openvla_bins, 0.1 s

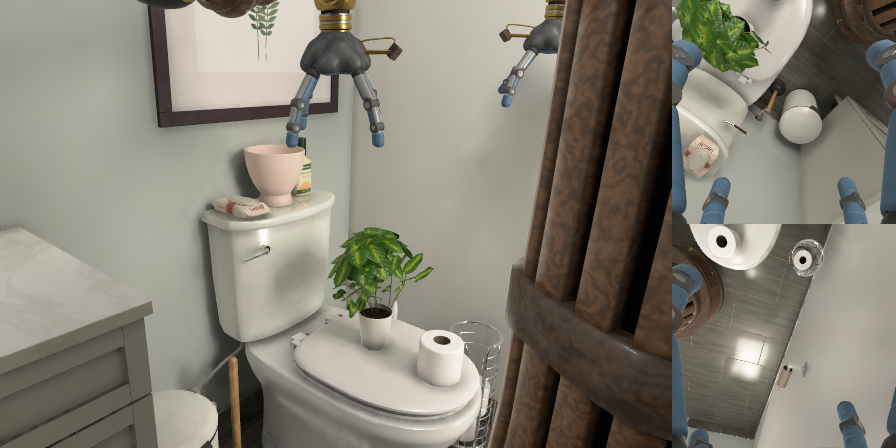R 494 -294 1161, -5 95 32, 92 -8 38, 195, tips 0 -110 179, 145 0 158, 0 109 179, -145 0 158. L 1 -185 955, 1 92 38, 68 27 -68, 195, tips 0 110 179, 110 0 179, 0 -110 179, -110 0 179. Camera 1167, 2 -95 -31

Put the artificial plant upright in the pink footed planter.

128 128 128 128 128 128 255 128 128 128 128 128 128 128 128 128 128 128 128 130 121 137 126 138 126 255 128 128 128 128 128 128 128 128 128 128 128 128
